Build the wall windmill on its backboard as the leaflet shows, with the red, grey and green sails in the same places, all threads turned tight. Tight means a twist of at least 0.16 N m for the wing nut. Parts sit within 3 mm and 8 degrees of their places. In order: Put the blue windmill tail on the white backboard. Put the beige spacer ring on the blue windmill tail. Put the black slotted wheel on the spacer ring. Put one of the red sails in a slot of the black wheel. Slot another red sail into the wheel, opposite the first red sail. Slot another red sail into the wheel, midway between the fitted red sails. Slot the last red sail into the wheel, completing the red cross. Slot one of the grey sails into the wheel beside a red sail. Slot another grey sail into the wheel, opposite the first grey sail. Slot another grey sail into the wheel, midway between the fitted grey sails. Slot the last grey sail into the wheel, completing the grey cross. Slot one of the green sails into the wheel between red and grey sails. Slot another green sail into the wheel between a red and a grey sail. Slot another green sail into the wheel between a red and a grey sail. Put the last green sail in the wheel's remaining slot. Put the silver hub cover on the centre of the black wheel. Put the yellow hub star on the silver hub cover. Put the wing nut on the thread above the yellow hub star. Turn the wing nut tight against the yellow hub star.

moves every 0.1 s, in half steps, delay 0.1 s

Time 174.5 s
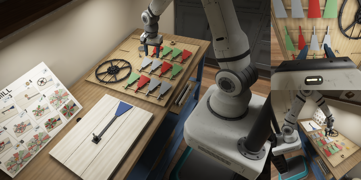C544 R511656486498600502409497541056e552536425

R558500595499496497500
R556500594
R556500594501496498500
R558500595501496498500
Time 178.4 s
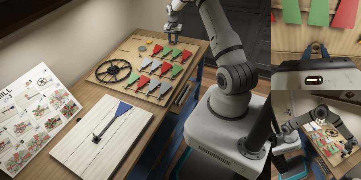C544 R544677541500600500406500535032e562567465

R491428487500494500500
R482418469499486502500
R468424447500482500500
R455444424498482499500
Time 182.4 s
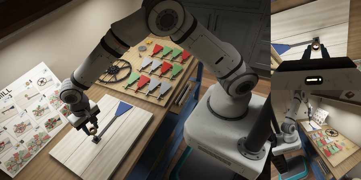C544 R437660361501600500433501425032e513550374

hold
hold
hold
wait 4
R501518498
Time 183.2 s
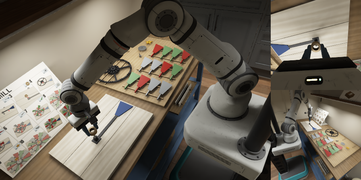C544 R437660362500600500433500426032e513550374

R501534498
R500540500
R500532500
R500518500
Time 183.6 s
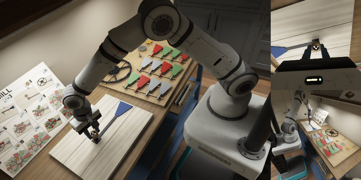C544 R437668361501600500433500425032e510553373

hold
R500500500
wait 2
R500504500
R500510500
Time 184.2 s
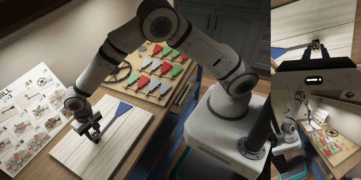C544 R437669361501600500433500425032e509553373

R500512500
R500512500
R502512501
R500500500500500500500
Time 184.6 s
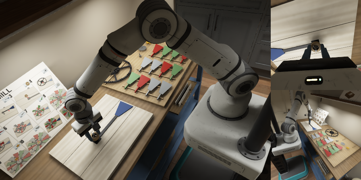C544 R437671361500600500433500425032e508554373

R502492501
hold
hold
hold
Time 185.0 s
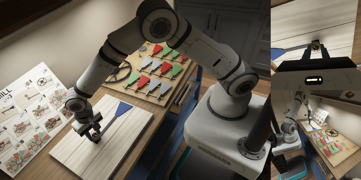C544 R437670361500600500433500425032e509553373

hold
hold
R500502500
hold
hold
R501504498
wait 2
R503500499
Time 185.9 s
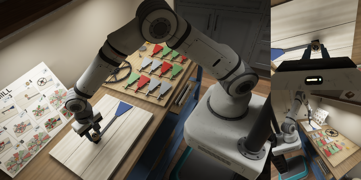C544 R437670361500600500433500425032e509554373

R504500500
hold
R504502502
R504504502
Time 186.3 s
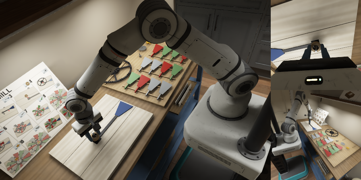C544 R437670361499600500433499425032e509554373

hold
R502504501
hold
hold
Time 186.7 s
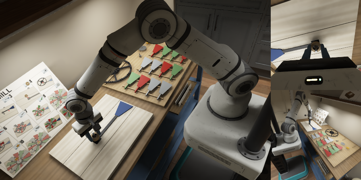C544 R437671361500600500433500425032e508554373

hold
R503500499
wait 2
R503502499
R503506499
R500510500
R500512500
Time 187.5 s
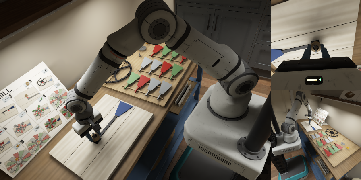C544 R437672361500600500433500425032e508555373

R500512500
R500512500
R500508500
hold
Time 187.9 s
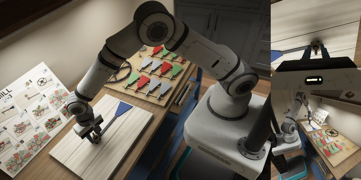C544 R437674361500600500433500425032e507556373

hold
R502500501500502500516
hold
R500500500500500500500
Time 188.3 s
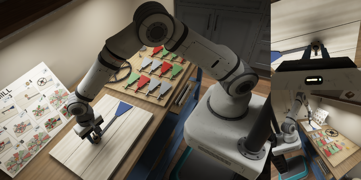C544 R437675361500600500433500426039e507556373

R500500500
hold
hold
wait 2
R500480500
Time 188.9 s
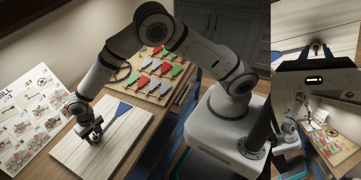C544 R437674361500600500433500426048e507556373

R501460503
R502438510500508500500
R501426525500516500540
R504436555500526500540
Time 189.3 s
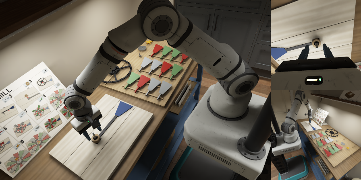C544 R437661365500600500427500431048e512550375

R508456584500532500540
R508476602501534498540
R509486605501536498540
R509496605500536500532
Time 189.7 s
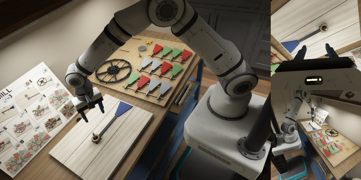C544 R439656387500600500412500453082e516546384

R508498606500534500500
R507498608500534500500
R506500606500536500500
R509500605500536500500
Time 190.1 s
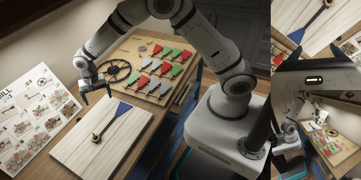C544 R440656407500600499403500474100e517546395

R508500606503534499500
R508500606503534499500
R509500605500534500500
R509500605500534500500
